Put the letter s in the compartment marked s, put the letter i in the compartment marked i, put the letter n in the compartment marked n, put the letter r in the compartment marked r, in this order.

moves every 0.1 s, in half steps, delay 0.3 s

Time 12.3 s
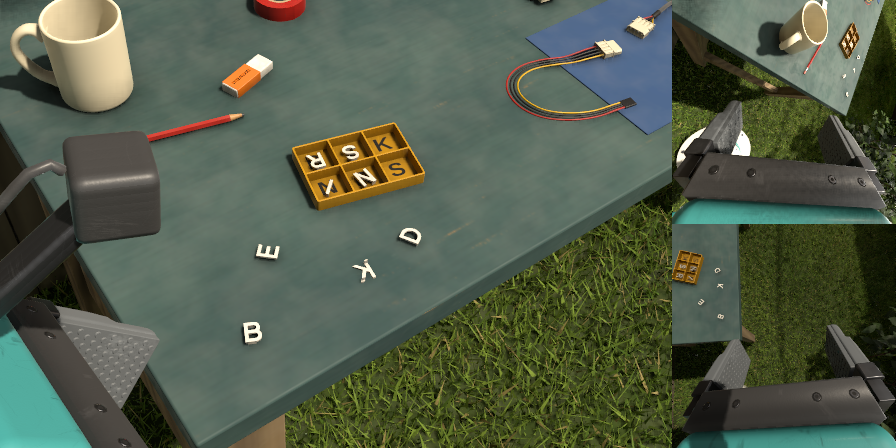C552 R486582285564571528559477423094 L388608399565575512565454439094

hold
R500500506500498500500
R502502516501494501500
R505504532504488501500
R508506549507480504500
R509510565510474504500
R509514576511468506500
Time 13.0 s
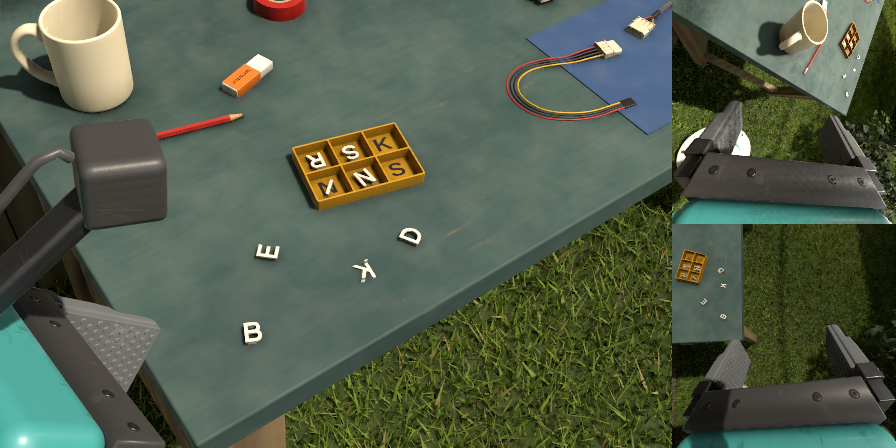C552 R486582288563571531562478425094 L388608399565575512565454440094

R512520582511466506500
R512524585511466506500
R514528586511466508500
R514532586510466510500
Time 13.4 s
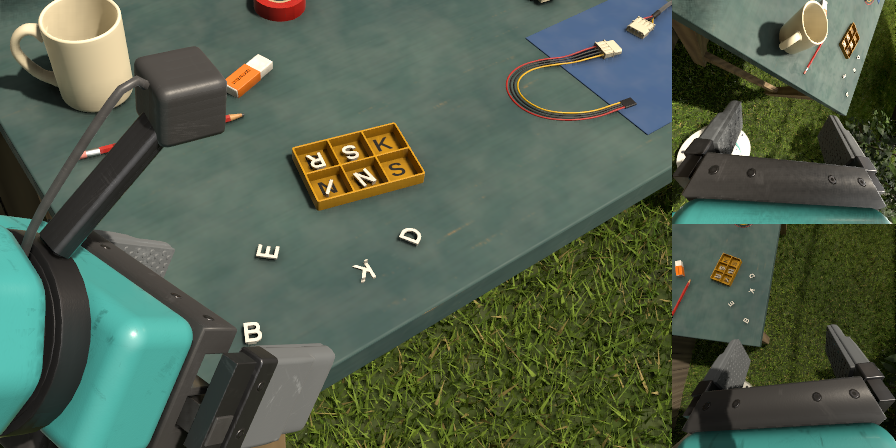C552 R489586305550570551579487441094 L388608399565575512565454440094

R514538589509466508500
R514540589509466508500
R514544589506466508500
R514548589504466507500
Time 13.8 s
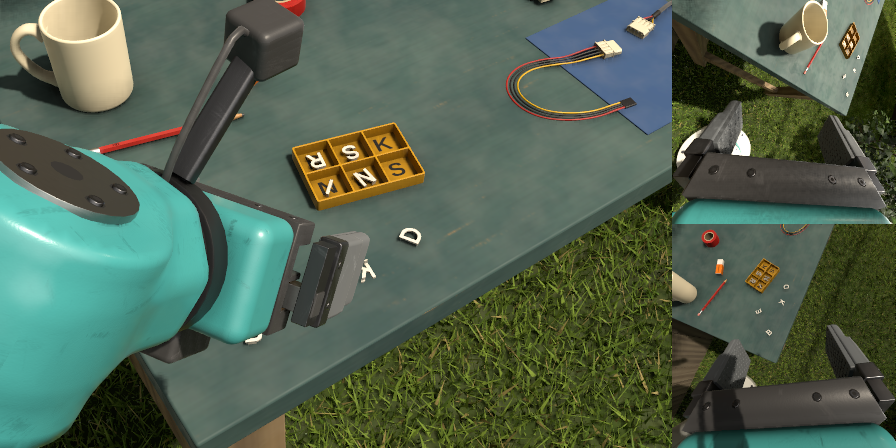C552 R491592322533569565591495459094 L388608399565575512565454440094

R514550589503466508500
R514552589502466507500
R511552586500468506500
R512556585499470504500
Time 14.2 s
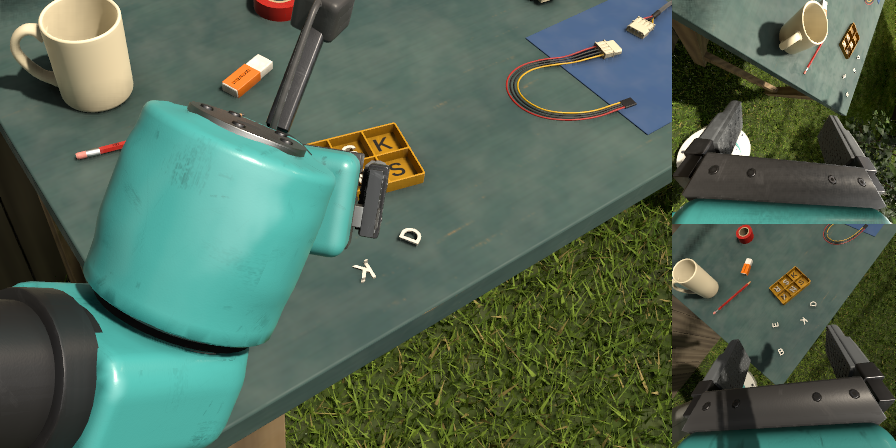C552 R495602342511567573599501484094 L388608399565575512565454440094

R512560582499472501500
R511562580497472500500
R511562580494474497500
R511566578494478494500
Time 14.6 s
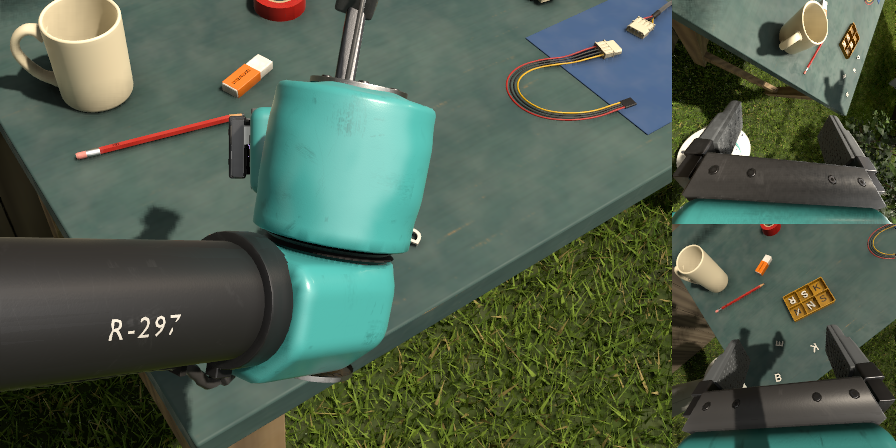C552 R498615363488568572599505511094 L388608399565575512565454440094

R509562573494480494500
R509556562496484493500
R506544548497490492500
R505526530498496493500
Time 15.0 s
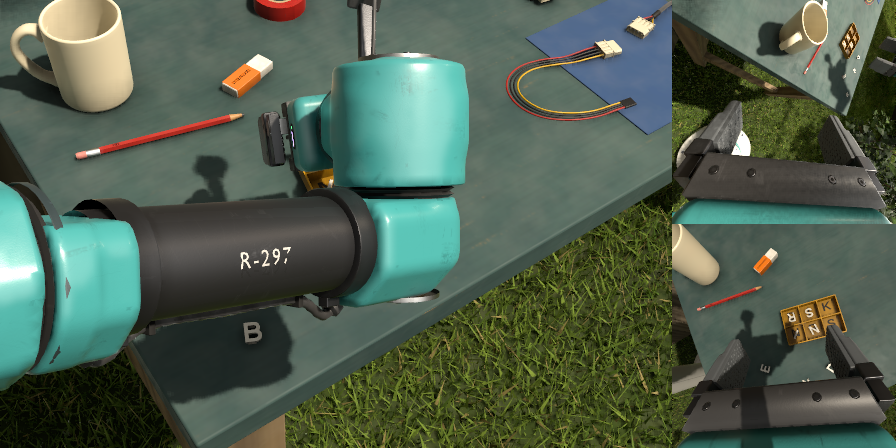C552 R501629380477572566596504529094 L388608399565575512565454440094

R504512516499498496500
hold
hold
hold
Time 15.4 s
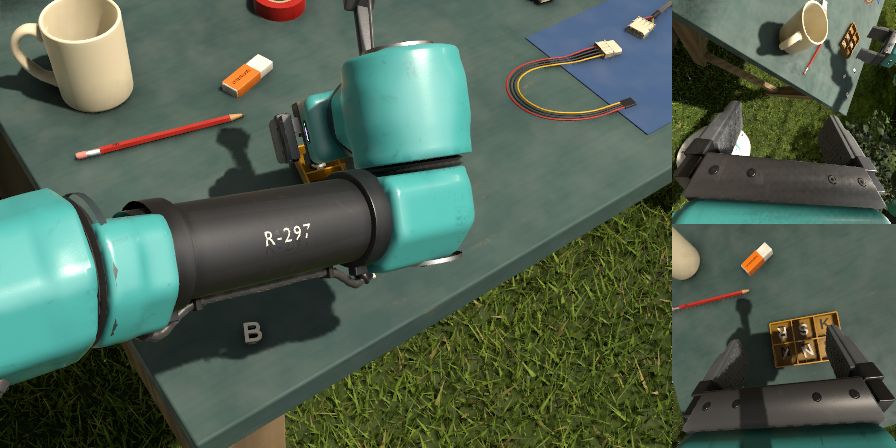C552 R502636387477574563594500534094 L388608399565575512565454440094

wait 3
R499502499500500500460
R496502499500500500460
R491506497500498500460
R487512493500498500460
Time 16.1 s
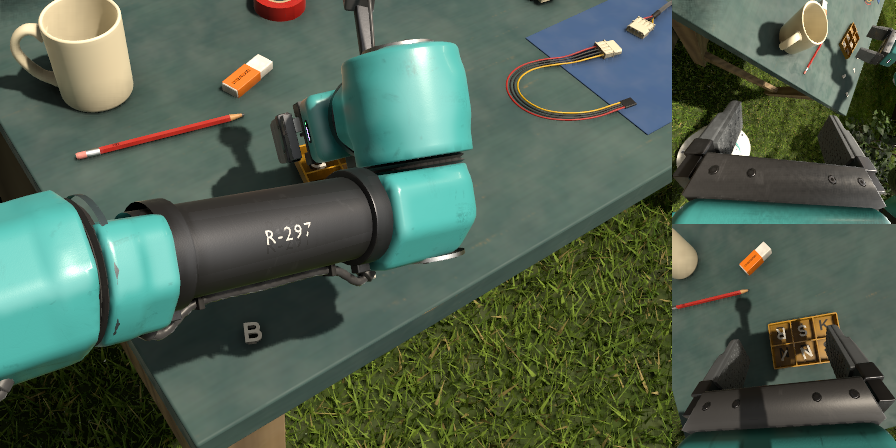C552 R502636387477574563594500534094 L388608399565575512565454440094

R483520489500500500460
R480526489500500500460
R481528490500498500460
R486526492500498500460
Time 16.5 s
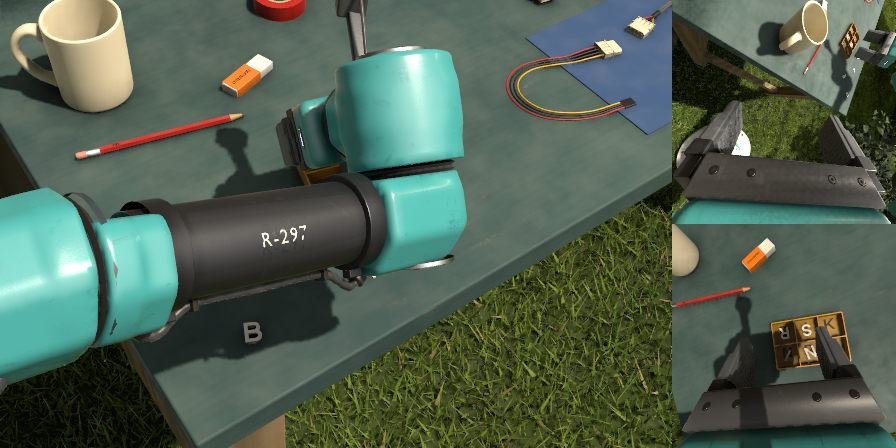C552 R500638386477574563594500535063 L388608399565575512565454440094

R491520494
R496512499
hold
hold
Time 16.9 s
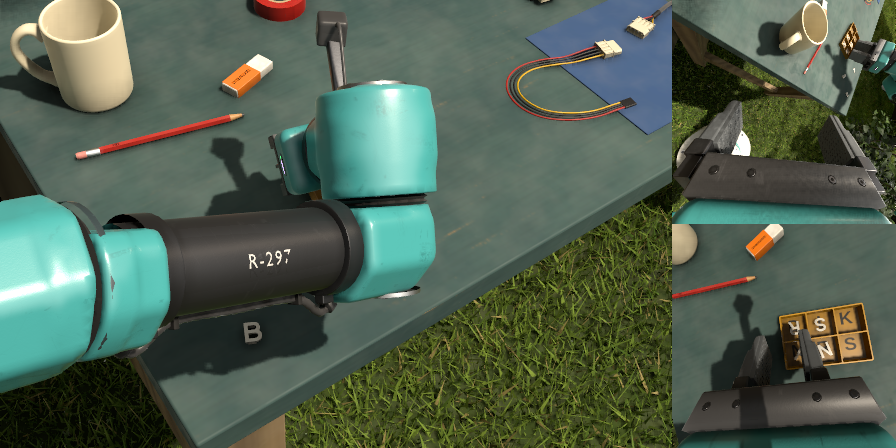C552 R496644384476574563593500536027 L388608399565575512565454440094

R500500500
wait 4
R500504500
R500508500
R500510500
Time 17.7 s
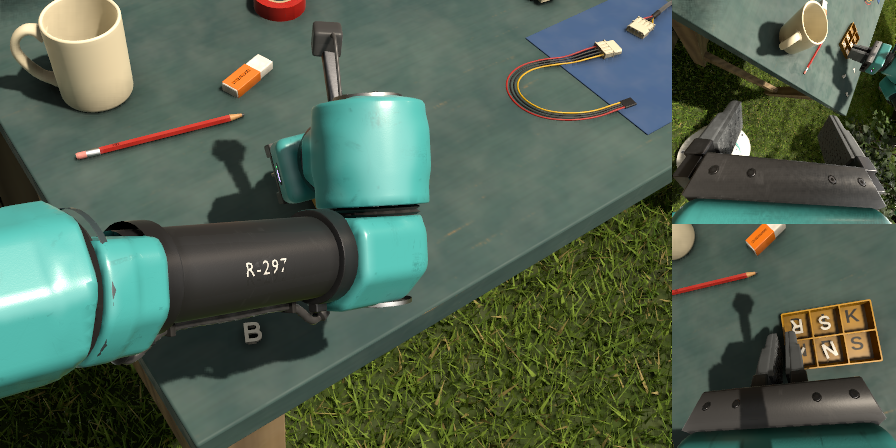C552 R496645384476574563593500536008 L388608399565575512565454440094

R500508500
hold
hold
hold
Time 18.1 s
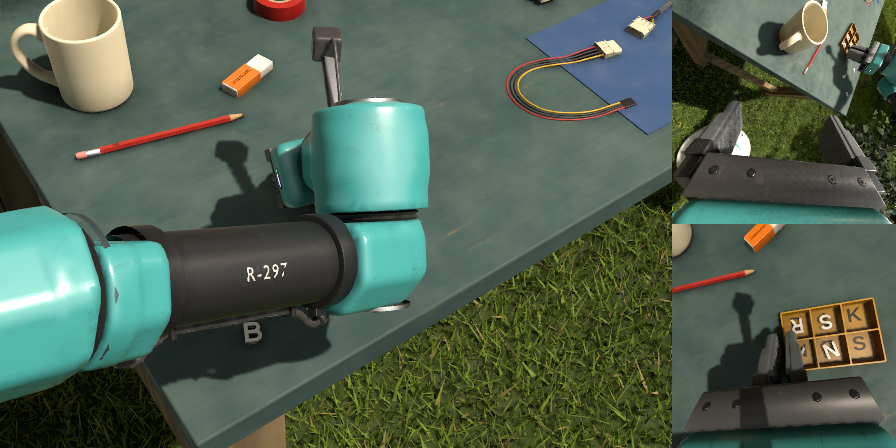C552 R496647384476574563593500536008 L388608399565575512565454440094

R500500500500500500497
hold
hold
R500500500500500500497
hold
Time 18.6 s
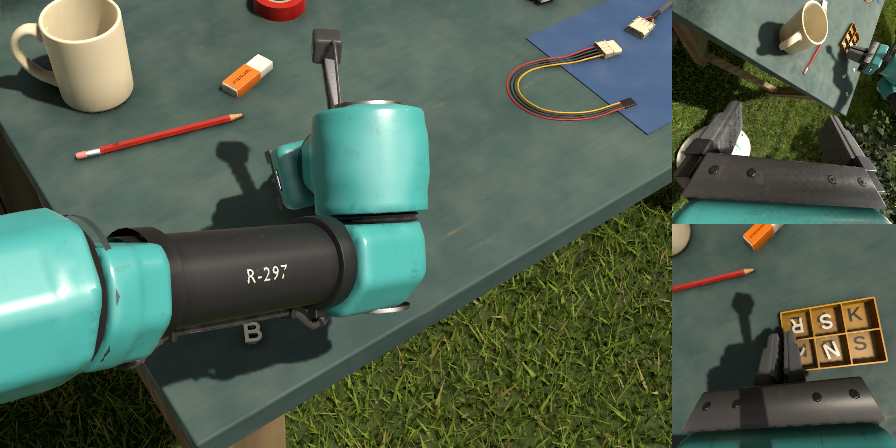C552 R496647384476574563593500536002 L388608399565575512565454440094

hold
R499500499500502500500
R494500497500506500500
R491500497500512500500
